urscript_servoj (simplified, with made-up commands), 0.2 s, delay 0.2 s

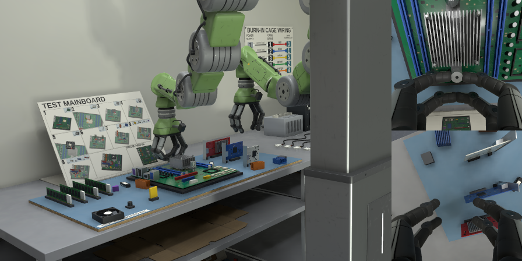R joints 19 0 42 73 114 155 20, 492 -334 980, 0 0 -100, 26 97 0, 56, tips 19 -36 146, 18 36 147, -18 36 147, -18 -36 147. L joints -24 35 9 52 141 116 71, 580 -26 903, 0 0 -100, 7 100 0, 11, tips 18 13 131, 18 -14 130, -18 -5 129, -18 5 129. Torso joints 816. Base. Camera -613 969 1258, 72 -68 -16, -69 -72 -4
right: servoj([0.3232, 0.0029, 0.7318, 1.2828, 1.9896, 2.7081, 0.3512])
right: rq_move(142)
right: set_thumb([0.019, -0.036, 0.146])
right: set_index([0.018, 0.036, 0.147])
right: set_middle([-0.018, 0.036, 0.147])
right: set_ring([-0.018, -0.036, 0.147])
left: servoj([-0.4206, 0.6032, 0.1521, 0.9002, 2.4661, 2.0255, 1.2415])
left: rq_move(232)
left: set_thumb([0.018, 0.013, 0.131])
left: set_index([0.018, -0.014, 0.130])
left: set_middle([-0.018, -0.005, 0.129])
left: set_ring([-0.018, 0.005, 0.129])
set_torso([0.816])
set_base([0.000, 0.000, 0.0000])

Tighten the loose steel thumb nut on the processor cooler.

right: servoj([0.3232, 0.0039, 0.7308, 1.2822, 1.9901, 2.7074, 0.3518])
left: servoj([-0.4259, 0.6037, 0.1621, 0.8844, 2.4696, 2.0200, 1.0664])
left: rq_move(255)
left: set_thumb([0.018, -0.004, 0.118])
left: set_index([0.018, 0.012, 0.111])
left: set_middle([-0.018, 0.019, 0.109])
left: set_ring([-0.018, -0.020, 0.110])
